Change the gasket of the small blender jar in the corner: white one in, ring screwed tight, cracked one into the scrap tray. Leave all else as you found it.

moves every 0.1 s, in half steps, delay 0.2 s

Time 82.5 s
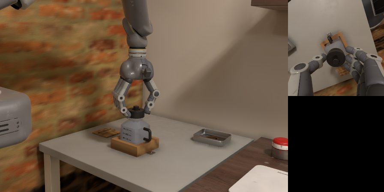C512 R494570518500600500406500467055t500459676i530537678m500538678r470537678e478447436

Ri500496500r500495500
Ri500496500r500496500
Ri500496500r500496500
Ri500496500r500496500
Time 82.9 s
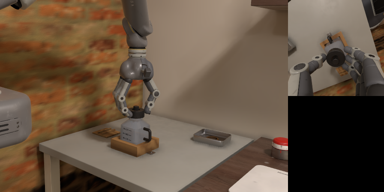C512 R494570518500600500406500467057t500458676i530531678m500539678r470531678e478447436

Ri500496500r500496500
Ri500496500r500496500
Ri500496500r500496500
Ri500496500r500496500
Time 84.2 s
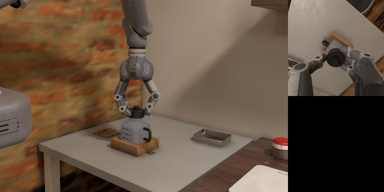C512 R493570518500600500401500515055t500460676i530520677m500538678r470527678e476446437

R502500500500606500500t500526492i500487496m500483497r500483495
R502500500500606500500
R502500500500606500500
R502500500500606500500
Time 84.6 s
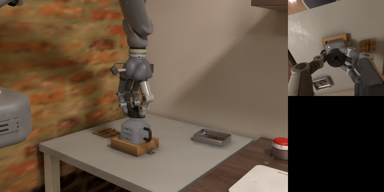C512 R493570518500600500451500587052t500462675i530518677m500538678r470525678e470444441

R502502498498606498500
R502502498498606498500
R502502498500606500500
R502502498500606500500
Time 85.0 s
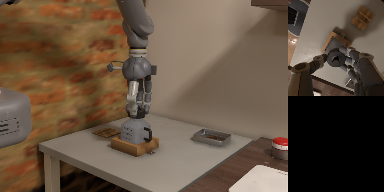C512 R494570518500600500529500596052t500462675i530517677m500538678r470525678e464442444

R502502498498604500500
R500502498498604500500
R500502498500606500500
R500502498500606500500
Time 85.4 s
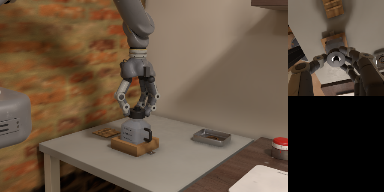C512 R494570518500600500584500554052t500462675i530517677m500537678r470525678e457441448

R500502498498606500500e474504517
R498504498498606500500
R498504498500606500500
R498502496500606500500
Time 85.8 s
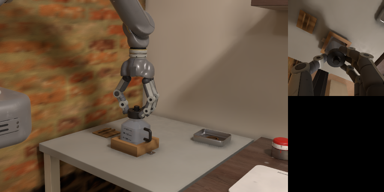C512 R494570518500600500594500466052t500462675i530517677m500537678r470525678e451441452

R498502498500604500500
R498504498500604500500
R498504498500604500500
R498502500500596500500i500489497m500484496
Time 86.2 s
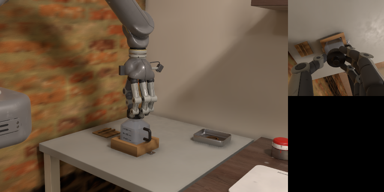C512 R494570518500600500549500413052t500462675i530517677m500537678r470525678e443442456

R498502500500582500500
R498502500500568500500
R498502500500554500500
R500502500500536502500
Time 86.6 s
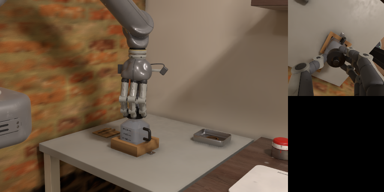C512 R494570518500600500474500403052t500462675i530516677m500537678r470525678e436445460

R498502502t500526492i500494497m500483496
hold
hold
R498500500t500517496i500497499m500489498r500488497
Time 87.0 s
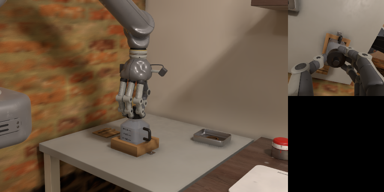C512 R494570518500600500456500410051t500462675i530514676m500537678r470526678e434446462

Rt500504500i500499500m500497500r500497500
Rt500499500i500501500m500501500r500501500
Rt500498500i500502500m500502500r500502500
R496500500500504498500t500497500i500504500m500503500r500503500
R498498500t500495500i500509501m500505500r500506500
R500492500t500485500i500527502m500513500r500518500
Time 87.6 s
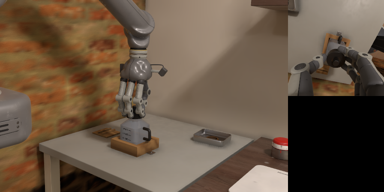C512 R494570517499600500456500410055t500460676i530514676m500539678r470528679e434446462

R500484500t500481500i500541501m500517500r500525499
R500470500t500485500m500512500r500519499
R500456500t500494500i500517499m500503499r500510499
R500436498t500501500i500503500m500498500
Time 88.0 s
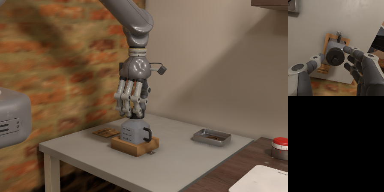C512 R494569518500600500454500411072t500452676i530530678m500547678r470539679e433445461

R497418494500496500500t500503500
R483414480500484500500
R471422463500474500500
R462438452500466500500e488440433
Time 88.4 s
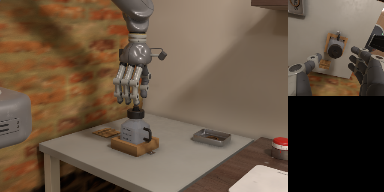C512 R493555517500600500456500410086t500443676i530554678m500553678r470553678e431439456

R459454449498462500500
R467468458498468502500
R479482474498480502500
R491494489
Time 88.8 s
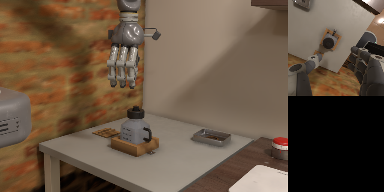C512 R487542509501600501475501403085t500444676i530553678m500553678r470553678e427426442

R498500498498498500500
hold
hold
hold
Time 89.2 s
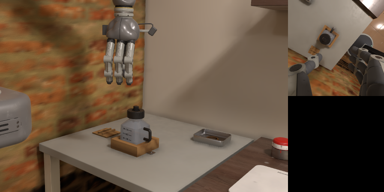C512 R483538504500600500487500401085t500444676i530553678m500553678r470553678e426423437

hold
hold
hold
hold
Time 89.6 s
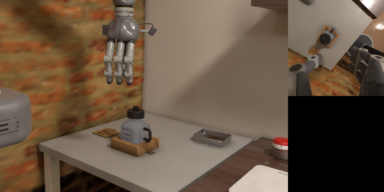C512 R483538504500600500487500401085t500444676i530553678m500553678r470553678e426423438

hold
hold
hold
hold
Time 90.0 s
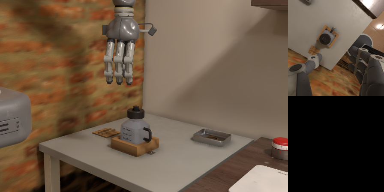C512 R483538504500600500487500401085t500444676i530553678m500553678r470553678e426423438

done
